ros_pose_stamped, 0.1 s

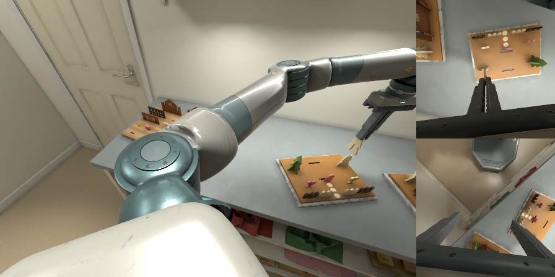R 601 -26 300, 0 0 -100, 0 100 0, 128. L 766 302 191, -1 0 -100, -97 26 1, 5. Base. Head 69 43. Camera 88 77 603, 26 68 -68, 93 -36 -1
right_pose: {position: {x: 0.6013, y: -0.0257, z: 0.2997}, orientation: {x: -0.001, y: -1.000, z: 0.000, w: 0.001}}
right_gripper: {position: 0.1280}
left_pose: {position: {x: 0.7659, y: 0.3018, z: 0.1910}, orientation: {x: 0.609, y: -0.793, z: -0.004, w: 0.003}}
left_gripper: {position: 0.0047}
base: {forward: 0.0000, left: 0.0000, turn_left: 0.000}
head: {pan: 1.205, tilt: 0.751}

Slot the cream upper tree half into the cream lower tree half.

right_pose: {position: {x: 0.6010, y: -0.0253, z: 0.2999}, orientation: {x: -0.001, y: -1.000, z: 0.000, w: 0.000}}
left_pose: {position: {x: 0.7735, y: 0.2957, z: 0.1757}, orientation: {x: 0.608, y: -0.794, z: -0.001, w: 0.000}}
left_gripper: {position: 0.0000}
base: {forward: 0.0001, left: -0.0001, turn_left: 0.000}
